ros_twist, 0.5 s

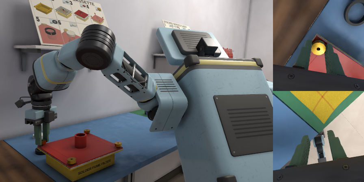R 397 -199 91, 0 -1 -100, -9 -100 1, 35. L 203 655 92, 0 1 -100, 77 -64 -1, 26. Base. Camera -659 612 410, 93 -34 -15, -34 -94 4

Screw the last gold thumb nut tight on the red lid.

right_twist: {linear: {x: 0.000, y: 0.000, z: 0.000}, angular: {x: 0.00, y: 0.00, z: 0.00}}
right_gripper: {position: 0.035}
left_twist: {linear: {x: 0.000, y: 0.000, z: -0.002}, angular: {x: 0.00, y: 0.00, z: -1.45}}
left_gripper: {position: 0.023}
cmd_vel: {linear: {x: 0.000, y: 0.000}, angular: {z: 0.000}}
